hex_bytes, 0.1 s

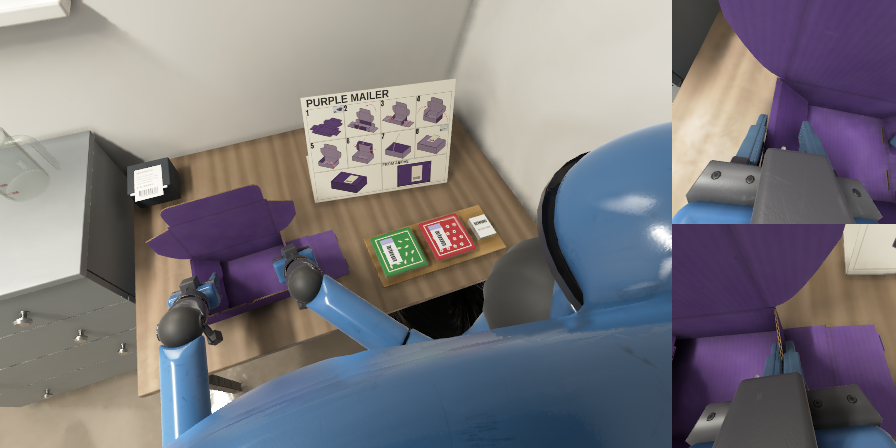R -127 784 368, -30 71 64, 90 0 43, 6. L -325 761 275, -21 74 64, 94 -3 34, 47. Base. Camera 1599, 0 86 50, 100 0 0

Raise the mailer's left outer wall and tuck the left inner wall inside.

800800800800800800FFF7E77F781A800800800837800800800
